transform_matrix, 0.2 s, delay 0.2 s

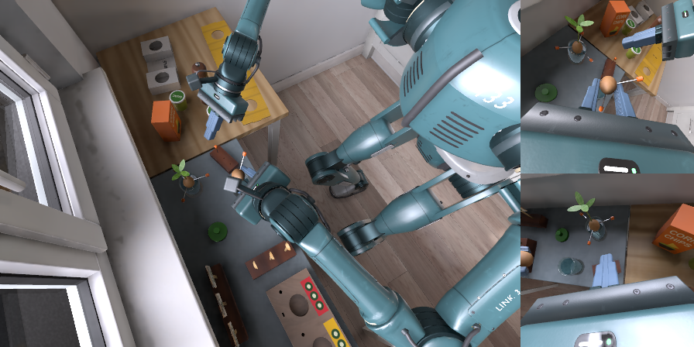R 526 -190 128, 55 28 -79, 42 -91 -3, 0. L 493 -46 149, 24 -72 -65, -85 -48 22, 27. Base. Camera 520 186 717, -11 -37 -92, -94 35 -2
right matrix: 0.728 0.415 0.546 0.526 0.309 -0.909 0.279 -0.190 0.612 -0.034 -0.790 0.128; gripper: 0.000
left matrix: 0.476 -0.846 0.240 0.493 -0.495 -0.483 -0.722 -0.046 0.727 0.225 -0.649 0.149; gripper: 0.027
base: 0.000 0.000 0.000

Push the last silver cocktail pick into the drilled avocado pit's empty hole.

right matrix: 0.704 0.408 0.580 0.526 0.316 -0.913 0.258 -0.195 0.635 0.002 -0.772 0.092
left matrix: -0.181 -0.953 0.243 0.498 -0.688 -0.054 -0.724 -0.044 0.703 -0.298 -0.646 0.150; gripper: 0.000
